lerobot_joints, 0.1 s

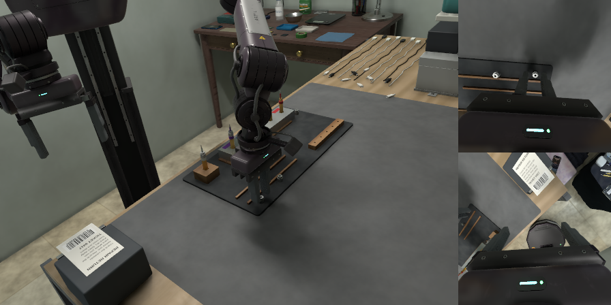R joints 10 -3 -24 113 2 -113 32, 460 -53 220, 16 7 -99, -16 -98 -10, 110. L joints 57 35 -73 55 -72 -20 -47, 549 287 31, 0 0 -100, 50 -86 0, 25. Torso joints 838. Base. Camera 1133 91 539, -82 20 -54, 31 94 -13
{"right_j1.pos": 9.9, "right_j2.pos": -3.5, "right_j3.pos": -24.4, "right_j4.pos": 112.8, "right_j5.pos": 2.2, "right_j6.pos": -113.2, "right_j7.pos": 32.5, "right_grip.pos": 100, "left_j1.pos": 57.2, "left_j2.pos": 34.9, "left_j3.pos": -72.7, "left_j4.pos": 54.8, "left_j5.pos": -71.7, "left_j6.pos": -19.7, "left_j7.pos": -47.1, "left_grip.pos": 23, "t1.pos": 837.5, "forward.pos": 0.0, "left.pos": 0.0, "turn_left.pos": 0.0}

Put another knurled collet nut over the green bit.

{"right_j1.pos": 9.9, "right_j2.pos": -3.5, "right_j3.pos": -24.4, "right_j4.pos": 112.8, "right_j5.pos": 2.2, "right_j6.pos": -113.2, "right_j7.pos": 32.5, "right_grip.pos": 100, "left_j1.pos": 56.7, "left_j2.pos": 34.1, "left_j3.pos": -73.2, "left_j4.pos": 53.2, "left_j5.pos": -70.3, "left_j6.pos": -19.5, "left_j7.pos": -48.1, "left_grip.pos": 23, "t1.pos": 837.5, "forward.pos": 0.0, "left.pos": 0.2, "turn_left.pos": 0.0}
